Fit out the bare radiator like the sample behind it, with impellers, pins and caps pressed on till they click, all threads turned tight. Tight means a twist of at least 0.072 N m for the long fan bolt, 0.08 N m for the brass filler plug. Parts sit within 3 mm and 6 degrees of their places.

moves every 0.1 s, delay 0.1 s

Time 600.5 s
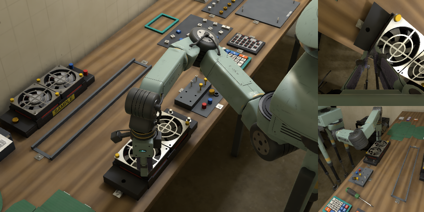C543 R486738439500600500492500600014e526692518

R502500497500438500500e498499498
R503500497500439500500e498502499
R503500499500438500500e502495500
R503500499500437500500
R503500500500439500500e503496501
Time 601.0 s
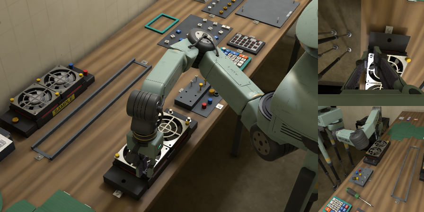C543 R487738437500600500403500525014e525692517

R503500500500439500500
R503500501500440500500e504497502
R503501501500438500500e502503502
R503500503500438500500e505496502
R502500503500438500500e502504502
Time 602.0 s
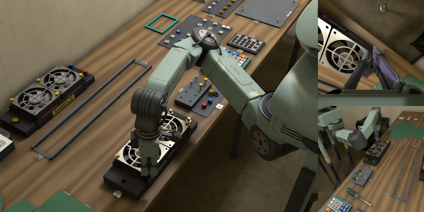C543 R489738439500600500506500400008e528692519

hold
hold
hold
hold
R500500499500513500500
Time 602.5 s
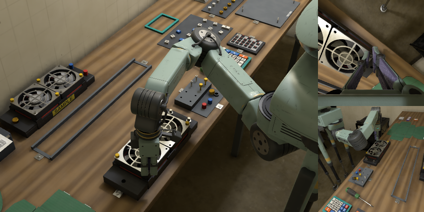C543 R489738439500600500506500400007e528692519

R500500498500537500500
R500500497500555500500
R499500497500561500500
R498500497500562500500
R498500498500562500500e502487496
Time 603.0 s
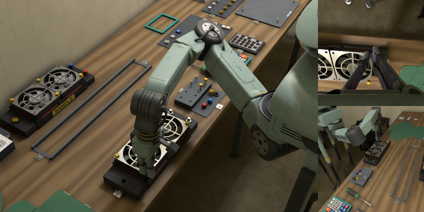C543 R488738438500600500434500425007e531681517

R497500498500561500500e499494497
R497500499500562500500e498499499
R497500500500561500500e498501500
R497500500500561500500e499500500
R497500501500562500500e499503501
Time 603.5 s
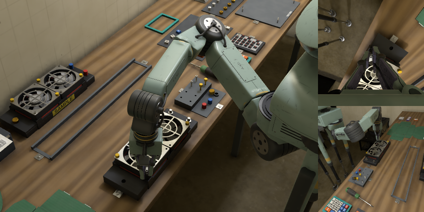C543 R487739437500600500404500526007e530679516

R497500502500563500500e501500501
R498500502500561500500e501503502
R498500503500561501500e504497501
R499500503500561501500e503500502
R500500503500561500500e502501502
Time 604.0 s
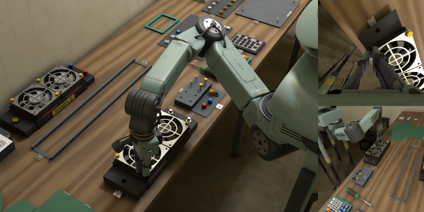C543 R486739438500600500482500598007e531680516

R500500503500562500500e502502502
R501500503500562500500e504498502
R502500503500562500500e504499502
R502500502500562500500e503501502
R503500502500561500500e504498501
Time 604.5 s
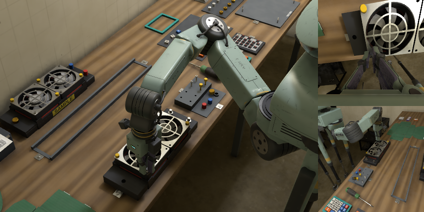C543 R486739440500600500574500567007e532679517

R503500501500561500500
R503500500500549500500
R501500500500525500500e505490498
hold
hold
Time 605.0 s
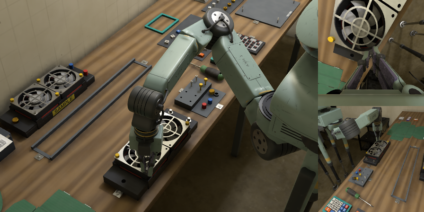C543 R487739440500600500599500486007e535674517

hold
R500500500500500500510
R500500500500500500506
hold
hold
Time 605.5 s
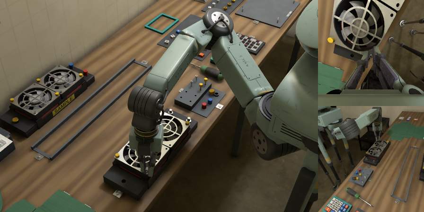C543 R487739440500600500599500486013e535674517

R499500500500487500500
R498500500500463500500
R497500500500445500500e488526505
R497500499500439500500
R497500498500439500500
